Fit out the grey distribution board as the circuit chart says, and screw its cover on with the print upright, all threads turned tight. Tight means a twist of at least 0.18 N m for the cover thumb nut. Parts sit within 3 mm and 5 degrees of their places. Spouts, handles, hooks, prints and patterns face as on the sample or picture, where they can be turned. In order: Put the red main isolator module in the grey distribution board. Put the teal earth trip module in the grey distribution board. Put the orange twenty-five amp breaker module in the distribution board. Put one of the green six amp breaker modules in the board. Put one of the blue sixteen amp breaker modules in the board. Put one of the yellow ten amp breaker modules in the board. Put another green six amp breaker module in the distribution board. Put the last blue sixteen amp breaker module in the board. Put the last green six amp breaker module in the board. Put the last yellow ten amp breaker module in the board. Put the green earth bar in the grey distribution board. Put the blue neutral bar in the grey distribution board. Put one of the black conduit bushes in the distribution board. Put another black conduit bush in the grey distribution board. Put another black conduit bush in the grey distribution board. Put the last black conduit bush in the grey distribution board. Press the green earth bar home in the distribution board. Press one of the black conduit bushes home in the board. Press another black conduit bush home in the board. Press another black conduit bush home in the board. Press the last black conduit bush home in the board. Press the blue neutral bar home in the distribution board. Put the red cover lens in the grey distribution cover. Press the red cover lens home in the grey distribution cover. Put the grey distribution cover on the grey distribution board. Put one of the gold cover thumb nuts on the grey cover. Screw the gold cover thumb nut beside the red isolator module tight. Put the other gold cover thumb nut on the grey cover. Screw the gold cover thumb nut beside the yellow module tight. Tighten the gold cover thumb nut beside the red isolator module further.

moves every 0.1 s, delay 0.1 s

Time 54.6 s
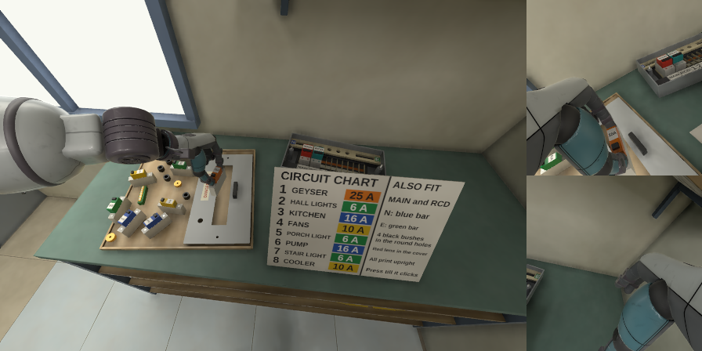C552 R643555305500600500556500583119t521486652i530630654m506630655e663512173 L472615342520598493472499404023t521472653i522413654m509444578e346542281 E503552

L562500532501501500500e552502561
L562500532e554502555
L562499531501501499500e556503549
L563499530e557504544
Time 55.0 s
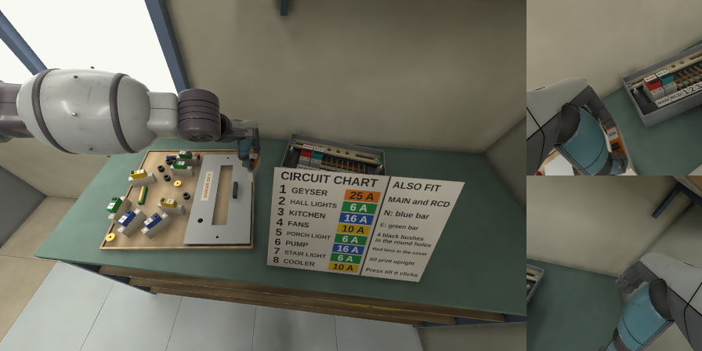C552 R643555305500600500556500583119t521486652i530630654m506630655e663512173 L499616355519598493471498404023t521472653i522413654m509444578e369542309 E503552

L563500529501501500500e558505539
L564499527501501500500e561503535
L565499526e562503530
L565500525e562504526
